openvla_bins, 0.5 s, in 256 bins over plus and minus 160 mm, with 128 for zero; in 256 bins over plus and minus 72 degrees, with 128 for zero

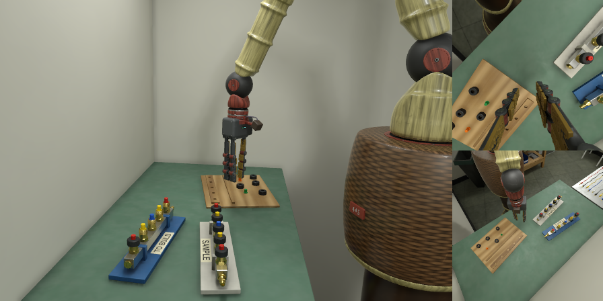R 30 72 1204, -3 97 23, -69 14 -71, 37. Base. Camera 1333, 3 -97 -24

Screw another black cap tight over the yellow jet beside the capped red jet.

181 118 207 129 82 117 72 128 128 128
